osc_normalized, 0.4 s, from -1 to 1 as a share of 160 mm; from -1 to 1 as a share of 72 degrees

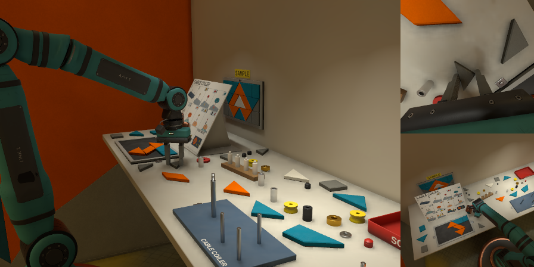R 499 -56 16, 0 0 -100, -59 81 0, 36. Camera -245 -1051 389, 64 74 -22, 75 -66 -3

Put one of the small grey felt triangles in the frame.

[0.007, 0.029, 0.172, -0.002, 0.000, 0.000, 0.45]
